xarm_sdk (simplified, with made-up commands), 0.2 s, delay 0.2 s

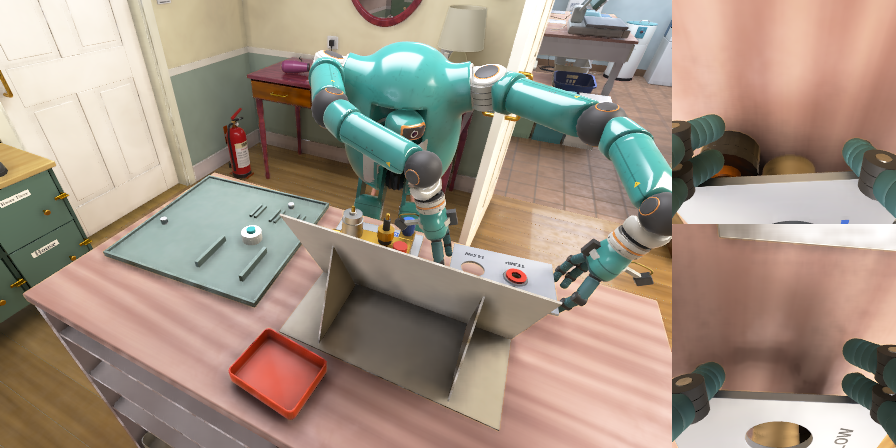R 551 179 902, 3 34 -94, -100 -3 -4, 70, tips 0 -44 146, 12 42 146, -12 43 147. L 575 418 902, -4 -34 -94, 97 -23 4, 70, tips 0 44 145, 12 -43 146, -12 -44 147. Base. Camera 1198 101 1460, -77 -21 -60, -27 96 1
right.set_servo_cartesian([551.4, 179.1, 902.1, -177.7, 19.6, -87.7])
right.set_gripper_position(471)
right.move_thumb(0.0, -44.2, 145.5)
right.move_index(11.5, 42.5, 146.5)
right.move_middle(-11.5, 43.0, 147.4)
left.set_servo_cartesian([574.8, 418.0, 902.1, 177.5, 19.6, 76.1])
left.set_gripper_position(473)
left.move_thumb(0.0, 44.0, 145.4)
left.move_index(11.5, -42.5, 146.5)
left.move_middle(-11.5, -44.1, 146.6)
base.move(0.0, 0.0, 0.0)

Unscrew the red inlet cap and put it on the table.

right.set_servo_cartesian([549.9, 168.1, 902.4, -177.7, 19.7, -87.5])
right.set_gripper_position(469)
right.move_thumb(0.0, -43.8, 145.5)
right.move_index(11.5, 42.8, 146.5)
right.move_middle(-11.5, 43.0, 146.4)
left.set_servo_cartesian([575.8, 428.5, 901.3, 177.5, 19.7, 75.8])
left.set_gripper_position(470)
left.move_thumb(0.0, 43.7, 145.4)
left.move_index(11.5, -42.9, 146.5)
left.move_middle(-11.5, -44.0, 146.7)
